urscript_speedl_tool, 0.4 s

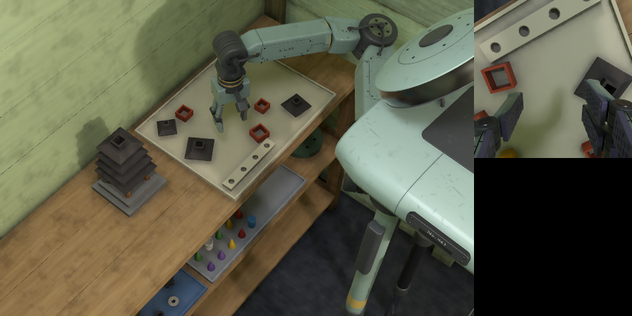R -26 1369 1113, -1 100 0, -92 -1 -38, 58. Base. Camera 2247, -1 81 58, 100 1 0

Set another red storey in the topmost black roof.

speedl(in_tool([-0.004, -0.156, 0.102, -0.01, -0.01, -0.57]), a=5)
rq_move(131)
set_base([0.000, 0.000, 0.000])
